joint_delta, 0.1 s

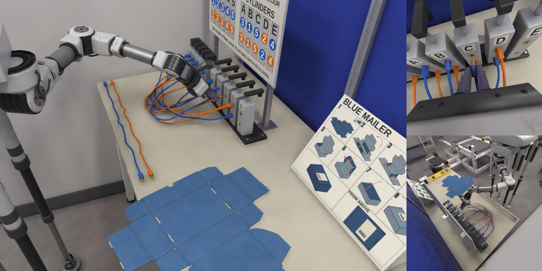R joints -63 92 96 108 128 57 -61, 869 88 117, 70 4 -72, 5 -100 -1, 14. Torso joints 648. Base. Camera 447 -968 847, 26 73 -63, 94 -33 0

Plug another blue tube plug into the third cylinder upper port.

R504497501498505504492486
